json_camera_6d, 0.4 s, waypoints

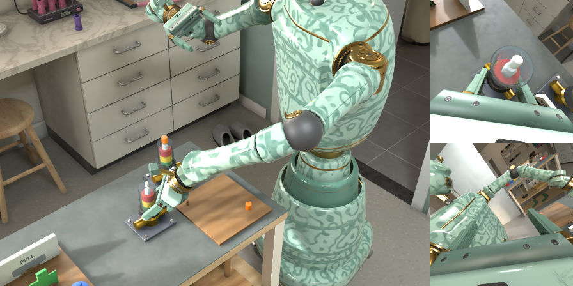R -34 -321 1687, 67 50 -55, -70 68 -22, 110. L -175 172 1541, -65 54 53, 12 -62 78, 59. Camera 1141, -1 -79 -61
{"right": {"position": [-0.034, -0.321, 1.687], "rotation": [-0.265, -0.529, -0.806, -0.698, 0.682, -0.219], "gripper": 0.110}, "left": {"position": [-0.175, 0.172, 1.541], "rotation": [-0.751, -0.569, -0.334, 0.121, -0.616, 0.778], "gripper": 0.059}}

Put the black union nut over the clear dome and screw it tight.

{"right": {"position": [-0.034, -0.321, 1.687], "rotation": [-0.264, -0.529, -0.807, -0.697, 0.682, -0.219], "gripper": 0.110}, "left": {"position": [-0.179, 0.169, 1.541], "rotation": [-0.678, -0.717, -0.162, 0.417, -0.556, 0.719], "gripper": 0.055}}
